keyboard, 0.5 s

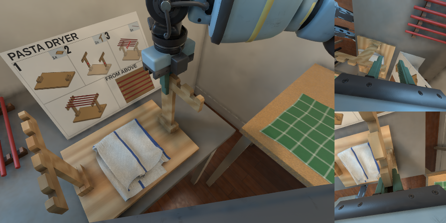R 4 303 308, -1 100 0, 78 0 62, 12. L -391 225 152, 21 98 2, -63 12 77, 40. Base. Head -8 53. Camera 508, 0 80 60, 100 0 0

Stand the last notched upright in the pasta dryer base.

R> f12 x12
